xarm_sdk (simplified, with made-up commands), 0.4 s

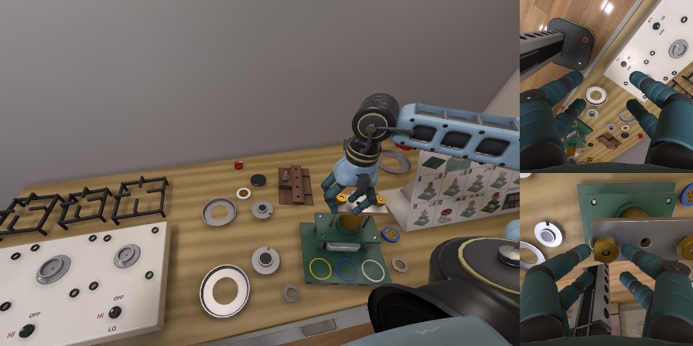R 311 -365 235, -7 4 -100, -52 -86 0, 32, tips 19 -24 131, 19 24 131, -19 24 131, -19 -24 131. L 303 240 424, 0 0 -100, 94 33 0, 49, tips 19 33 131, 19 -33 131, -19 -33 131, -19 33 131. Base. Head -29 46. Camera 123 -39 669, 61 -33 -72, -48 -88 0
right.set_servo_cartesian([310.7, -365.1, 234.6, -179.9, 4.7, -31.1])
right.set_gripper_position(242)
right.move_thumb(18.8, -24.1, 130.7)
right.move_index(18.6, 23.9, 130.8)
right.move_middle(-18.6, 23.9, 131.0)
right.move_ring(-18.6, -23.9, 130.7)
left.set_servo_cartesian([303.0, 240.1, 423.5, -180.0, 0.0, 109.3])
left.set_gripper_position(375)
left.move_thumb(18.5, 32.6, 131.4)
left.move_index(18.6, -32.9, 131.1)
left.move_middle(-18.6, -32.8, 131.1)
left.move_ring(-18.6, 32.8, 131.0)
base.move(0.0, 0.0, 0.0)
head.move(-28.6, 45.8)

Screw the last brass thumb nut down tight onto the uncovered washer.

right.set_servo_cartesian([310.2, -383.1, 234.7, -180.1, 4.8, 27.6])
right.move_thumb(18.8, -24.4, 130.7)
right.move_index(18.6, 24.2, 130.8)
right.move_middle(-18.6, 24.2, 131.0)
right.move_ring(-18.6, -23.8, 130.5)
left.set_servo_cartesian([302.8, 239.8, 423.7, -180.0, 0.0, 109.3])
left.set_gripper_position(379)
left.move_thumb(18.5, 32.7, 131.4)
left.move_index(18.6, -32.6, 131.1)
left.move_middle(-18.6, -33.0, 131.1)
left.move_ring(-18.6, 32.7, 131.3)
base.move(0.1, 0.2, 0.0)
head.move(-28.5, 45.8)
